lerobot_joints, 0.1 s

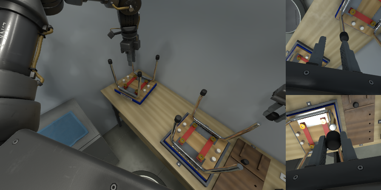R joints 126 47 -125 108 -75 20 -5, 492 -373 371, 0 0 -100, -47 -88 0, 26. L joints 122 21 -126 81 -72 34 -125, 601 250 410, 0 -1 -100, 100 -2 0, 29. Torso joints 821. Base. Camera 123 25 753, 61 21 -76, 32 -95 0
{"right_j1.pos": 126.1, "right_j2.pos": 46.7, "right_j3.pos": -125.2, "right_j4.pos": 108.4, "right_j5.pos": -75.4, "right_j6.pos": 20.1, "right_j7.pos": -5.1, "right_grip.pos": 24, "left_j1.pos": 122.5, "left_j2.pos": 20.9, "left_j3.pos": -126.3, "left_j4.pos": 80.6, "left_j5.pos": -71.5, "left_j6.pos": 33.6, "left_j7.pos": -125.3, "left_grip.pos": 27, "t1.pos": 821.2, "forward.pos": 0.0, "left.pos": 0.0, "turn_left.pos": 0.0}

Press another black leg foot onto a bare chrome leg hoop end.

{"right_j1.pos": 123.5, "right_j2.pos": 46.9, "right_j3.pos": -125.3, "right_j4.pos": 108.6, "right_j5.pos": -73.8, "right_j6.pos": 17.7, "right_j7.pos": -4.7, "right_grip.pos": 0, "left_j1.pos": 122.5, "left_j2.pos": 20.8, "left_j3.pos": -126.3, "left_j4.pos": 80.5, "left_j5.pos": -71.5, "left_j6.pos": 33.7, "left_j7.pos": -125.4, "left_grip.pos": 27, "t1.pos": 821.2, "forward.pos": 0.0, "left.pos": 0.0, "turn_left.pos": 0.0}
